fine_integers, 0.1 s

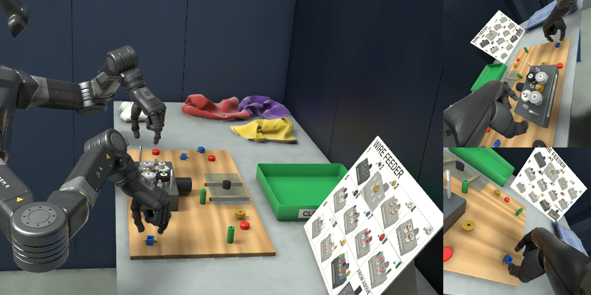R 449 -227 56, 0 0 -100, 98 -21 -1, 16, tips 15 25 124, 15 69 125, 6 44 74, -10 40 66, -21 39 60. L 458 121 144, 1 0 -100, -73 68 -1, 32, tips 15 -14 124, 15 -79 125, 6 -44 74, -10 -40 66, -21 -39 60. Base. Camera 340 -1445 762, 19 91 -38, 98 -18 8
44930,-22651,5595,-24388,-19713,20,1643,1474,2477,12401,1505,6877,12537,623,4364,7435,-980,4029,6583,-2146,3921,5962,45792,12143,14420,-12543,28738,-90,3196,1496,-1444,12423,1483,-7930,12522,649,-4351,7428,-972,-4046,6604,-2114,-3880,5972,0,0,0

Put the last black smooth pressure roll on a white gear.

44936,-22626,5599,-24391,-19713,24,1623,1460,2487,12423,1449,6896,12493,597,4413,7399,-988,3965,6584,-2111,3922,6019,44277,16951,11822,-12551,28783,-10,3227,1506,-1431,12424,1479,-7974,12523,570,-4303,7404,-975,-4041,6550,-2088,-3871,5979,-4,2,2
